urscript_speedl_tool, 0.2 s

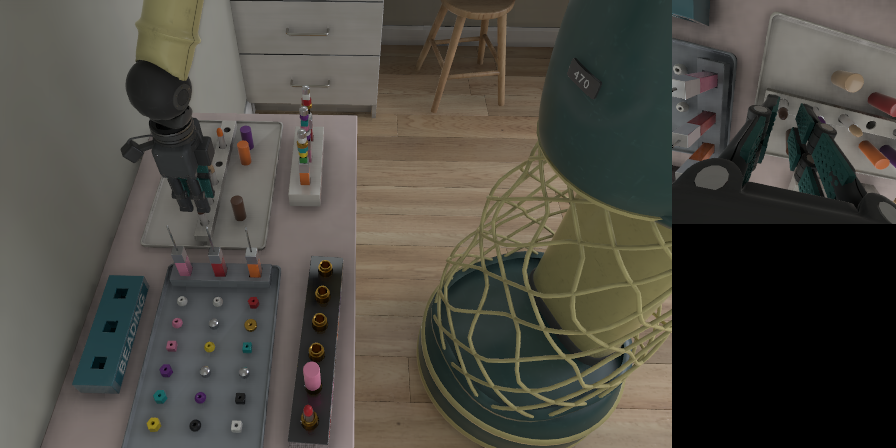R -245 700 601, 1 100 1, 8 -1 100, 22. Camera 796, 0 79 61, 100 0 0

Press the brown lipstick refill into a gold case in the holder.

speedl(in_tool([0.001, 0.000, 0.073, 0.00, 0.00, 0.00]), a=5)
rq_move(204)
